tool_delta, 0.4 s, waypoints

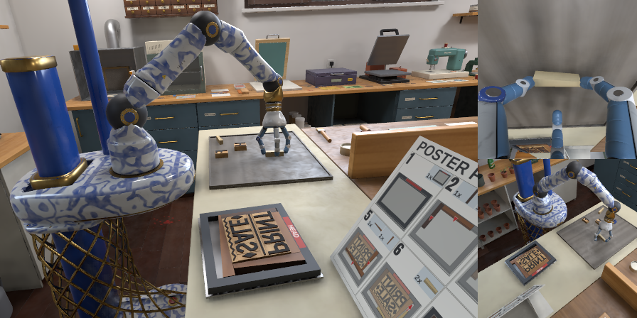R 120 415 1057, 1 96 -26, 88 -14 -46, 75, tips 0 -47 146, 40 24 146, -37 21 146. Base. Camera 452, -2 39 92, 100 4 0

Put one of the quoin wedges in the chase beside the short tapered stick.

R498501493500500500484t500506499i495495499m502499500 B500500500
